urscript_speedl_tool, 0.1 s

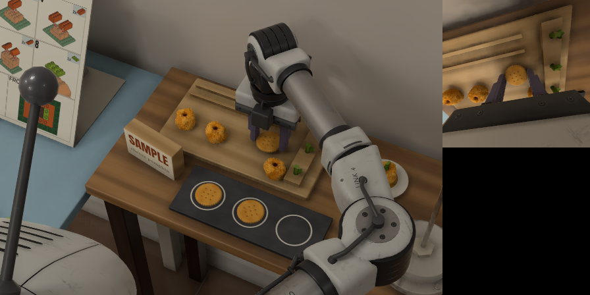R 57 1029 815, 0 100 0, 89 0 -45, 45. Camera 1840, -2 79 61, 100 3 0

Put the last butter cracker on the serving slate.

speedl(in_tool([-0.066, 0.053, -0.123, 0.00, 0.00, 0.00]), a=5)
rq_move(157)
